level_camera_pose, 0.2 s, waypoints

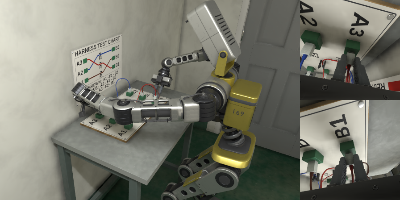R 76 686 1306, -28 80 -53, 88 -1 -48, 17. L -230 685 1111, 27 80 54, -89 -2 46, 17. Base. Camera 746, 3 48 88, 100 -6 0
R519672576472580447588499452017 L442671528527580554411498546017 B500500500

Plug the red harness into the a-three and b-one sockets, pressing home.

R519675576473581448588498452000 L443675528528580553412500547000
